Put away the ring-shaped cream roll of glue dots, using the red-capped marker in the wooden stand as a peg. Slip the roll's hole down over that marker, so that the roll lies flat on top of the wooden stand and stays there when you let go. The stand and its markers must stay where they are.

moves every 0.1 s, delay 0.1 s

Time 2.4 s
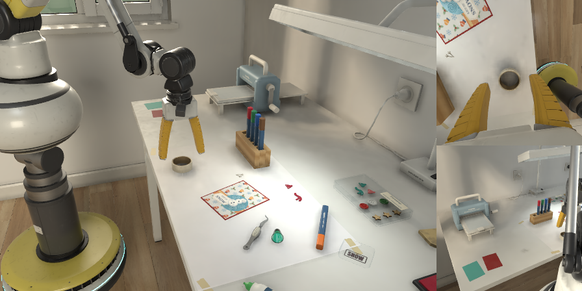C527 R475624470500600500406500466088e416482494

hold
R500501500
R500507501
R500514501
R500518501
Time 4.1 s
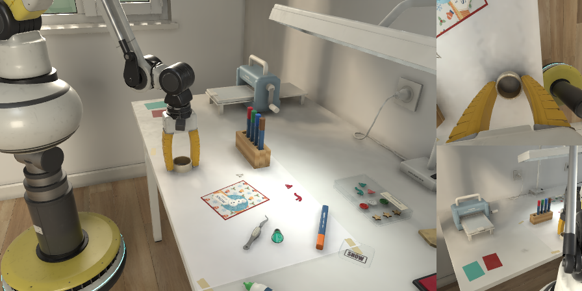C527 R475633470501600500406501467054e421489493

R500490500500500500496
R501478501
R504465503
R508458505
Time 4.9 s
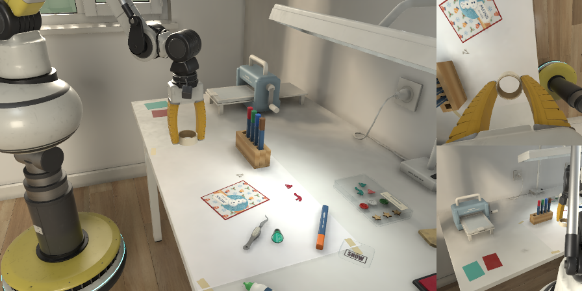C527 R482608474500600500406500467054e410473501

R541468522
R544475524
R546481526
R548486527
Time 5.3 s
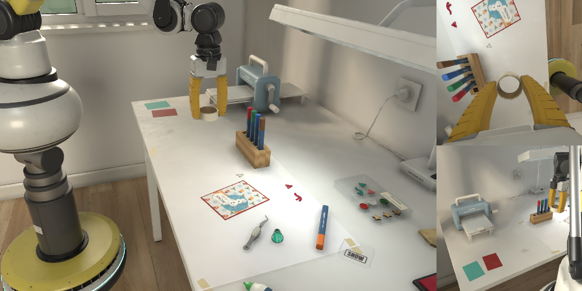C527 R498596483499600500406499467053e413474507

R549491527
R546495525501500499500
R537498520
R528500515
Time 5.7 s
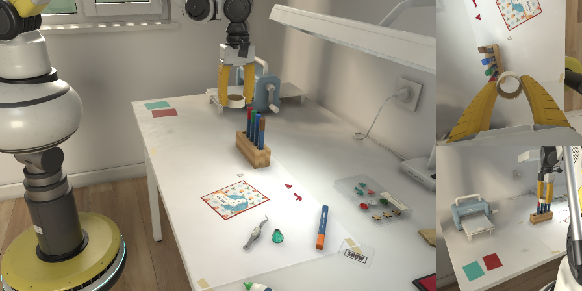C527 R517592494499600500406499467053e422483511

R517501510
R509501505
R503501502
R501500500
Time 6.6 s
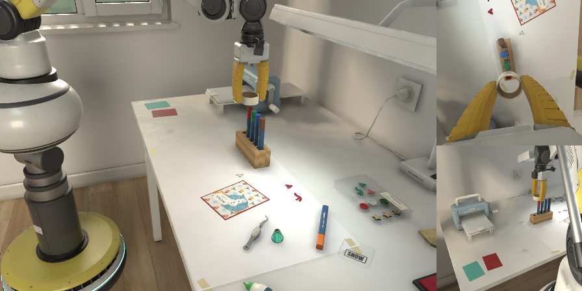C527 R523593497500600501406500467053e424486512

R500520500
R500526500
R500532500
R500536500
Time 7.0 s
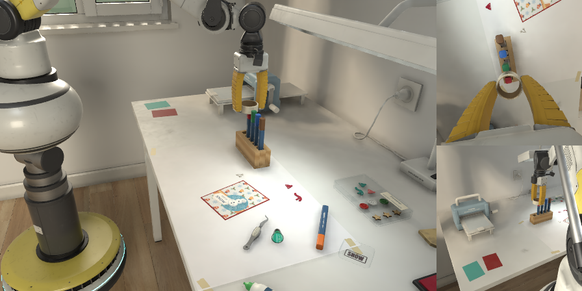C527 R523603498500600501406500467053e428492511

R500535500
R500531500
R500524500
R500517500
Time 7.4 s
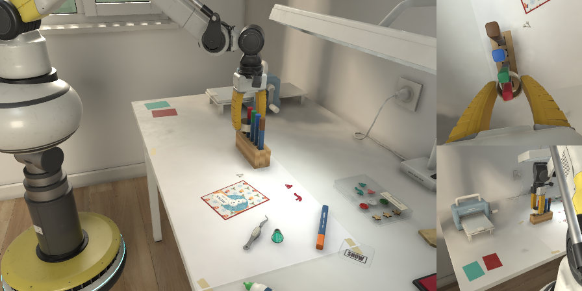C527 R524616498500600501406500467053e431499511

R500511500
R500505500
hold
hold
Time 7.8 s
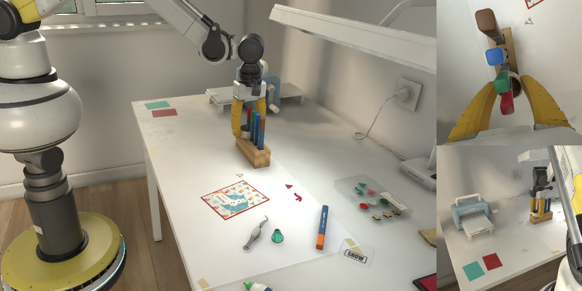C527 R523620498500600501406500467054e432501511

R500500500500500500495
hold
hold
hold
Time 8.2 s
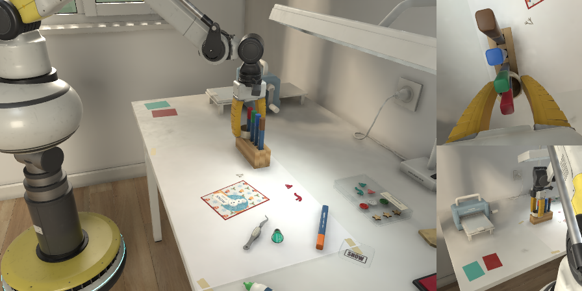C527 R523620498500600501406500467053e432500511

R500500500
hold
hold
hold
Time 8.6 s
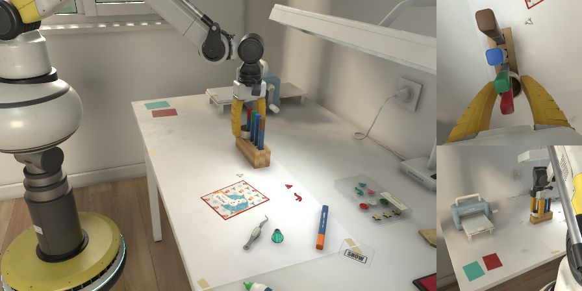C527 R523620498500600501406500467053e432500511

R500500500500500500536
hold
hold
hold
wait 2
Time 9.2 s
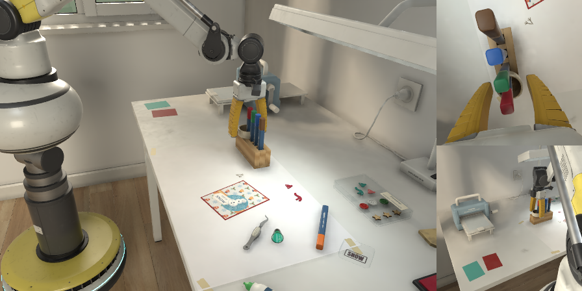C527 R523620498500600501406500467089e432500511

R500498500
R500491500
R500482500
R500470500
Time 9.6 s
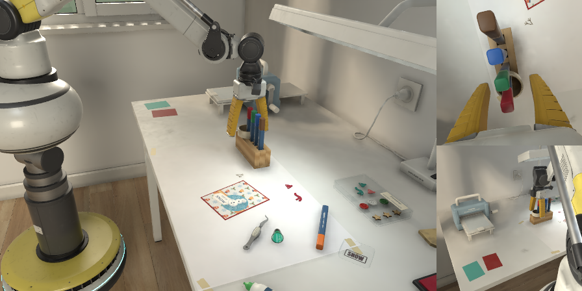C527 R523617497500600501406500467089e431498511

R500460500
R500454500
R500455500
R500461500
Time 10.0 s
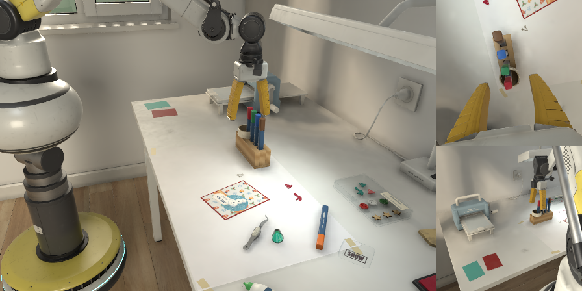C527 R523601497500600501406500467089e426488512

R500471500
R501481500
R500489500
R500495500
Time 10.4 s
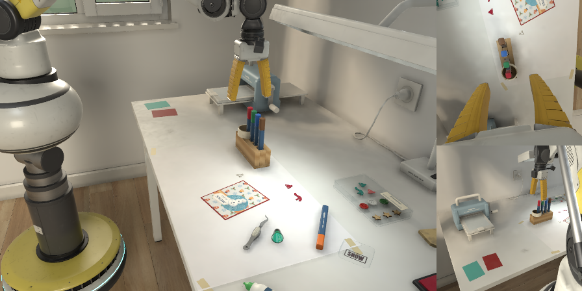C527 R524590497500600501406500467089e423484512

R500499500
hold
hold
hold
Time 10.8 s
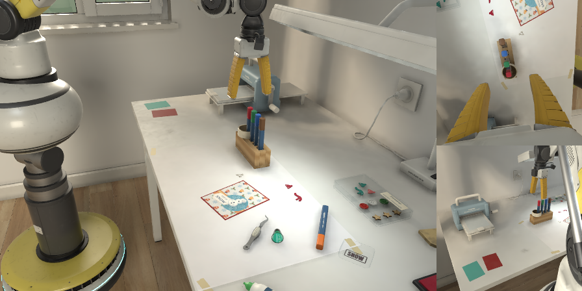C527 R524589498500600501406500467089e423484512

hold
hold
hold
hold
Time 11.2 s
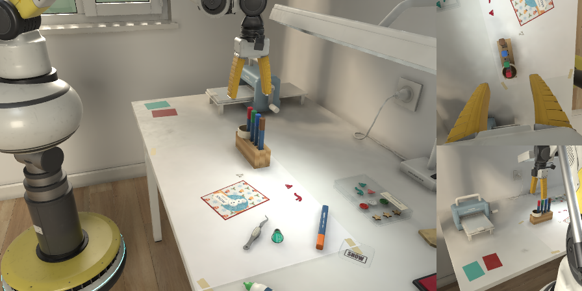C527 R524589498500600501406500467089e423484512

hold
hold
hold
hold
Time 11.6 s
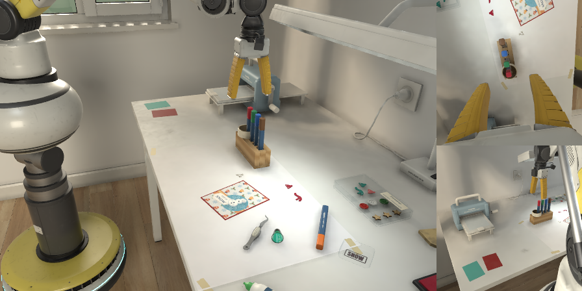C527 R524589498500600501406500467089e423484512

done
